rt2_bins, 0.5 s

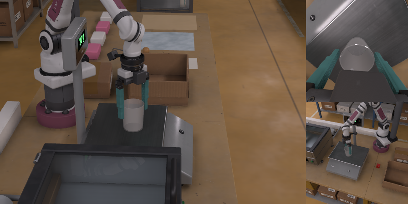R 369 24 1025, 0 0 -100, 0 -100 0, 80. Camera 1400 -836 1726, -66 60 -45, 67 74 1

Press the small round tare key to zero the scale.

0 128 128 166 128 128 128 1
